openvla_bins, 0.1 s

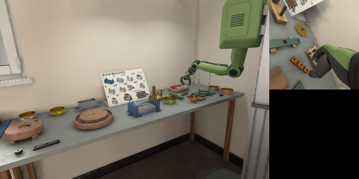R 488 -55 1438, 29 82 49, -75 -12 65, 40, tips 15 19 125, 24 74 125, 6 74 125, -10 40 66. Base. Camera 438, -5 -97 -25

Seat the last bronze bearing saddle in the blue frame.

127 137 132 128 127 128 106 128 128 128 128 128 128 128 128 128 128 128 128 128 128 128
